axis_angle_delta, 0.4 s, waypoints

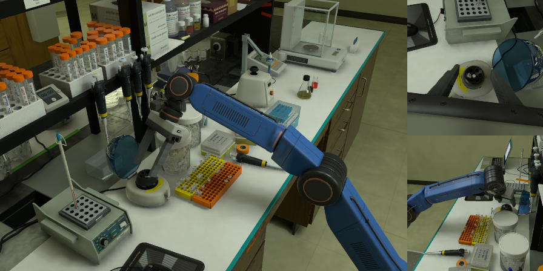R 1119 133 1026, 18 56 -80, 95 -32 -1, 76. Camera 454 866 1772, 44 -71 -55, -86 -52 -1

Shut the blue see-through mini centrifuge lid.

position: 0.4 -0.2 5.3; rotation: 0.15 -0.11 -0.98 27.6; gripper: 2.0
